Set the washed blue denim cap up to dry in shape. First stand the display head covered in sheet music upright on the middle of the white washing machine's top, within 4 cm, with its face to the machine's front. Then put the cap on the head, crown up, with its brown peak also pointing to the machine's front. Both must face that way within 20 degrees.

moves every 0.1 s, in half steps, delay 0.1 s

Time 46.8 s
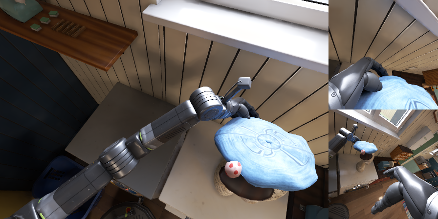C563 R484548196500600500595500531096t515488623i521606624m504606625r487607622l472604602e458555132 L575622300576546454472460413007t514468625i524447625m507443626r490458559l478460553e464622270

L538488460503492501500
L520492474
hold
hold
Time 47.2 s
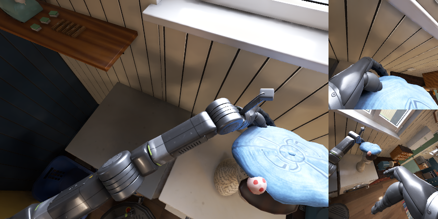C563 R483548196500600500595500531096t515488623i521606624m504606625r487607622l472604602e458555132 L581621295578547458475461411007t514468625i524447625m507443626r490458559l478460553e468612260

hold
hold
hold
L494508496496496505500
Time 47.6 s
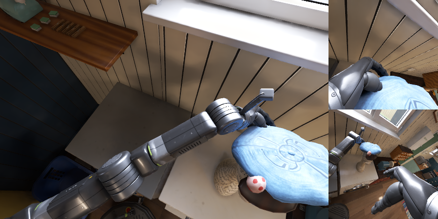C563 R483548196500600500595500531096t515488623i521606624m504606625r487607622l472604602e458555132 L581621295578547458475461411007t514468625i524447625m507443626r490458559l478460553e468612260

L492518497493492508500
L492530497489488510500e501510497
L492536497489488510500
L494542496490490507500
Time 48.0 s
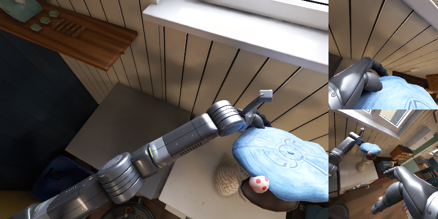C563 R483548196500600500595500531096t515488623i521606624m504606625r487607622l472604602e459555132 L580626296578549460483455412007t514467625i524447625m507443626r490458559l478460553e468613260

L495540498
L495538498496498502500
L495528498t503494498m499506497
L497514495
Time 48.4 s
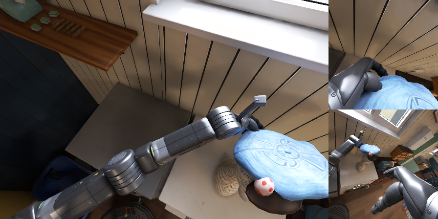C563 R484548197500600500595500531096t515488623i521606624m504606625r487607622l472604602e459555132 L580634296578549461486452413007t515467625i524447625m507444626r490458559l478460553e468622265

hold
L497496495
hold
hold
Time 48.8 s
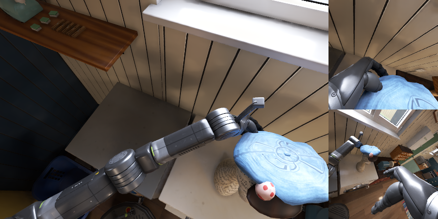C563 R483548196500600500595500531096t515488623i521606624m504606625r487607622l472604602e459555132 L580635296578549461486453413007t515468624i524447625m506444625r490458559l478460553e468623265

L497498499500502500500
L499500498501506497500
L501498497501508497500
L501500497501508497500
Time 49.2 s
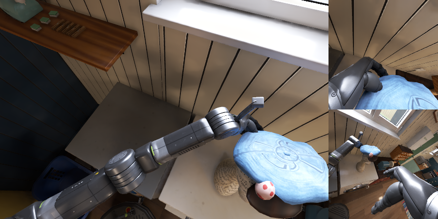C563 R483548196500600500595500531096t515488623i521606624m504606625r487607622l472604602e459555132 L580635296577548459483453413007t515468624i524447625m506445625r490458559l478460553e468623265

L499498498501508497500
L498498496501508497500
L498498496
hold
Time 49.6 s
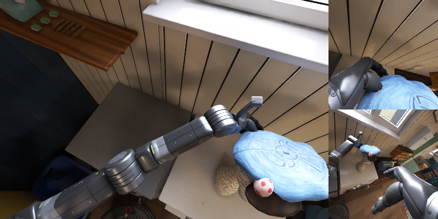C563 R483548196500600500595500531096t515488623i521606624m504606625r487607622l472604602e459555132 L580635296576548455478454414007t516468624i524447625m506445625r490458559l478460553e468621264

hold
hold
hold
hold
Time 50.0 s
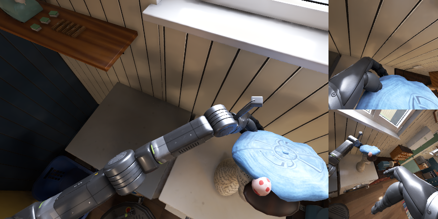C563 R483548196500600500595500531096t515488623i521606624m504606625r487607622l472604602e459555132 L580635296576548455478454414007t516468624i524447625m506445625r490458559l478460553e468621264

Lt501497500m500503499
Lt500499500m500501500
Lt500501500i500499500m500499500
Lt500501500i500498500m500498500
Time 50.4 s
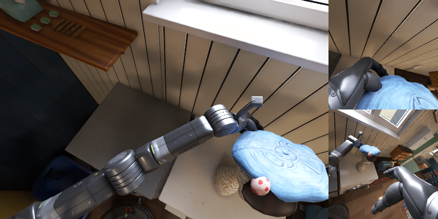C563 R483548196500600500595500531096t515488623i521606624m504606625r487607622l472604602e459555132 L580635296576548455478454414008t515469625i524447625m506444626r490458559l478460553e468621264

Lt500502500i500497500m500497500
Lt500503500i500496500m500497500
Lt500508500i500488501m500489500r500500502l500500502
Lt500505500m500489500r500500503l500500503
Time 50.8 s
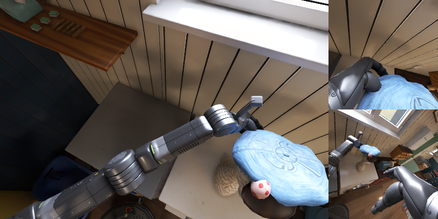C563 R483548196500600500595500531096t515488623i521606624m504606625r487607622l472604602e459555132 L580635296576548455478454414017t515473625i524441625m507439625r490458559l478460554e468621264

Lt500502500m500493500r500499503l500500503
Li500497500r500500502
Lt500499500m500501500r500500502l500500502
hold
L491492500r500500502
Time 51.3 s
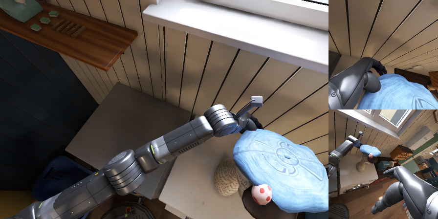C563 R483548196500600500595500531096t515488623i521606624m504606625r487607622l472604602e459555132 L580635296576548455478454414027t515474625i524433626m507432625r490458563l478460558e468621264

L479486506r500501501l501500501
L467478515r500501501
L459474521
L457472522t500504500i500495500m500495500r500501501l500501501
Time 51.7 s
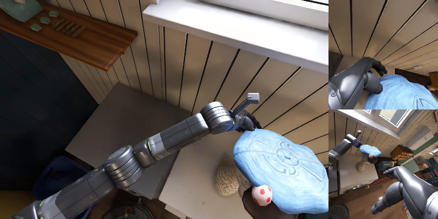C563 R483548196500600500595500531096t515488623i521606624m504606625r487607622l472604602e459555132 L576632299576548455478454414026t515474625i524433626m507433625r490459565l479460559e465626270

L456472520t500507500i500492500m500493500
L453466522t500504500i500496500m500496500
L444462526501498502500t500507500i500493500m500494500
L430454535t500510500i500490500m500490500r500500501l501500500
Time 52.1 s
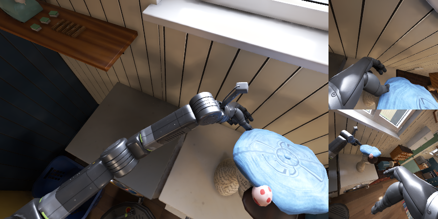C563 R483548196500600500595500531096t515488623i521606624m504606625r487607622l472604602e459555132 L567627304576548456479454414039t515480625i524427626m507426626r490459566l478461559e460630277

L419448544501498502500t500515500i500485500m500485500e455498548
L414444546501498502500t500512500i500488500m500488500e448492549
L417446544501498502500
L427450537500498500500
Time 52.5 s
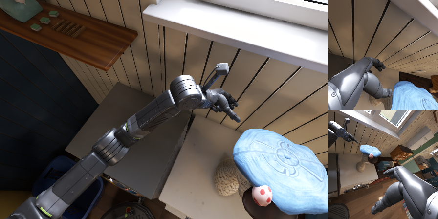C563 R483548196500600500595500531096t515488623i521606624m504606625r487607622l472604602e458555132 L552618313576549458481454413068t515495625i524411626m507412626r490459566l479461559e451629286

L441460530500498500500
L460472518
hold
hold
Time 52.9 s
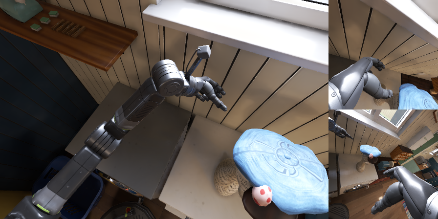C563 R483548196500600500595500531096t515488623i521606624m504606625r487607622l472604602e459555132 L543612318576549458482454413070t515496625i524411626m507411626r490459566l479461559e446628290

hold
hold
hold
hold
L495496496
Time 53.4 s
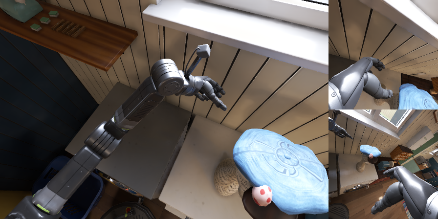C563 R483548196500600500595500531096t515488623i521606624m504606625r487607622l472604602e458555132 L544612318576549458482454413070t515496625i524411626m507411626r490459566l479461559e446628290

L495496494
hold
L495496496
hold
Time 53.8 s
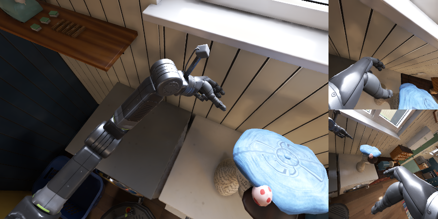C563 R483548196500600500595500531096t515488623i521606624m504606625r487607622l472604602e458555132 L543612317576549458482454413070t515496625i524411626m507411626r490459566l479461559e446628290

hold
hold
hold
hold
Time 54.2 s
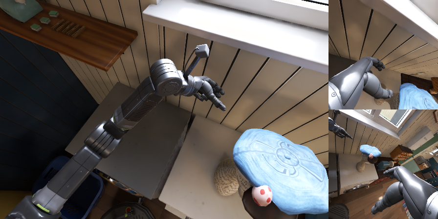C563 R483548196500600500595500531096t515488623i521606624m504606625r487607622l472604602e458555132 L543612317576549458482454413070t515496625i524411626m507411626r490459566l479461559e446628290

hold
hold
hold
hold
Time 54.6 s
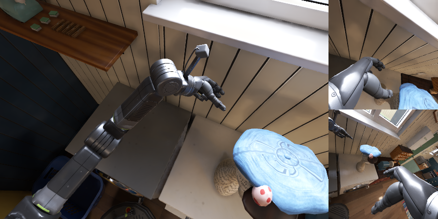C563 R483548196500600500595500531096t515488623i521606624m504606625r487607622l472604602e458555132 L543612317576549458482454413070t515496625i524411626m507411626r490459566l479461559e446628290

done
